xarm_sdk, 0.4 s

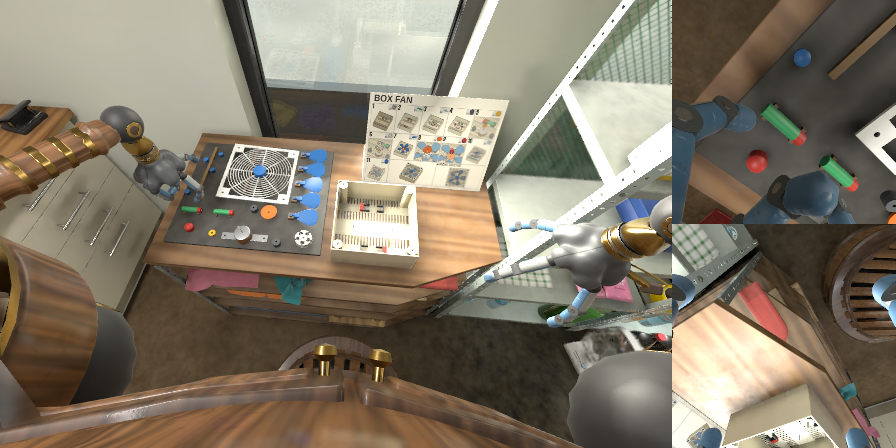R 366 -418 213, 9 15 -99, -25 96 12, 195, tips 0 -110 179, 109 0 179, 0 109 179, -109 0 179. L 565 543 89, -1 -1 -100, 100 0 -1, 96, tips 0 142 158, 47 0 179, 0 26 114, -47 0 179. Base. Head 6 60. Camera 101 7 819, 49 5 -87, 10 -100 0
right.set_servo_cartesian([366.1, -418.3, 212.8, 173.1, 6.9, -166.0])
right.set_gripper_position(850)
right.move_thumb(0.0, -109.6, 178.9)
right.move_index(109.4, 0.0, 179.0)
right.move_middle(0.0, 109.5, 179.0)
right.move_ring(-109.4, 0.0, 179.0)
left.set_servo_cartesian([565.4, 543.5, 89.2, -179.4, 0.4, 89.9])
left.set_gripper_position(418)
left.move_thumb(0.0, 141.7, 157.8)
left.move_index(47.2, 0.0, 178.9)
left.move_middle(0.0, 26.0, 113.9)
left.move_ring(-47.4, 0.0, 179.0)
base.move(0.0, 0.0, 0.0)
head.move(5.6, 60.2)

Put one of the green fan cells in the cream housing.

right.set_servo_cartesian([366.0, -418.3, 212.7, 173.1, 6.9, -166.0])
right.move_middle(0.1, 109.4, 179.0)
left.set_servo_cartesian([564.5, 543.6, 77.5, -180.1, 0.3, 89.8])
left.move_thumb(0.0, 141.8, 157.7)
left.move_index(46.8, 0.0, 178.8)
left.move_middle(0.0, 26.1, 113.6)
left.move_ring(-47.0, 0.0, 178.9)
base.move(0.0, -0.2, 0.0)
head.move(5.5, 60.2)
